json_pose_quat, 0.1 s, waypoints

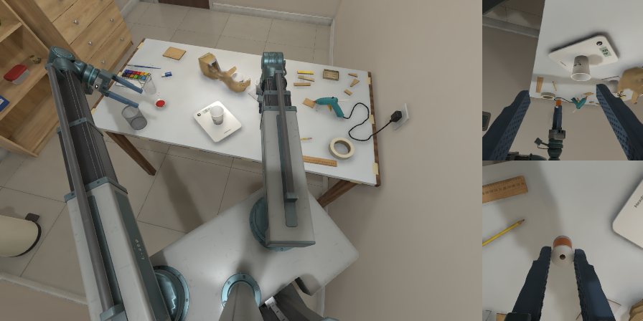R 456 -430 171, -1 0 -100, 87 50 -1, 27. L 734 4 251, -41 -62 -67, 89 -43 -14, 80. Camera 16 -34 851, 39 -24 -89, -53 -85 0
{"right": {"position": [0.456, -0.430, 0.171], "rotation": [0.004, -0.500, -0.866, 0.003], "gripper": 0.027}, "left": {"position": [0.734, 0.004, 0.251], "rotation": [0.160, 0.759, 0.507, -0.376], "gripper": 0.080}}

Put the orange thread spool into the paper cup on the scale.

{"right": {"position": [0.529, -0.370, 0.172], "rotation": [0.002, -0.500, -0.866, -0.003], "gripper": 0.024}, "left": {"rotation": [0.162, 0.757, 0.506, -0.380]}}
